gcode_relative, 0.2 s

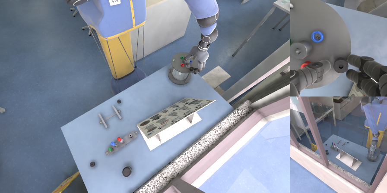R 672 201 194, -1 0 -100, 98 19 -1, 30, tips 0 -27 177, 15 26 178, -15 26 178. Base. Camera 962 -373 922, -35 24 -90, 55 83 0

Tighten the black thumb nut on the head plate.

G91 G1 X0.2 Y1.7 Z-0.1 A0.0 B0.0 C0.0 S18.5
M100 (thumb) 0.0 6.0 0.0
M100 (index) 0.0 -4.8 0.1
M100 (middle) 0.0 -6.6 0.0
